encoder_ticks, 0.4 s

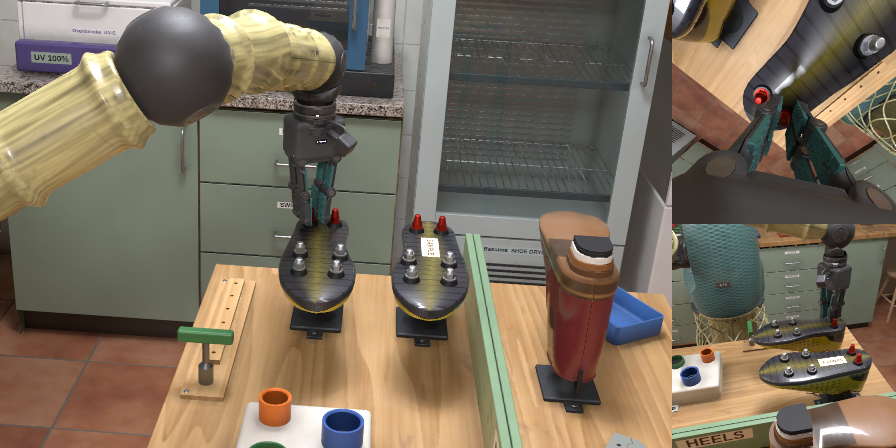R joints 123 -6 71 83 -54 -75 142, 630 324 177, 1 1 -100, -89 -45 -1, 17. Torso joints 474. Camera 685 -1071 763, -1 92 -40, 100 3 5
3446,1979,2859,2994,1436,1198,3667,17,474

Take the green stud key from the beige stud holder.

3458,1987,2878,2987,1445,1172,3639,38,475
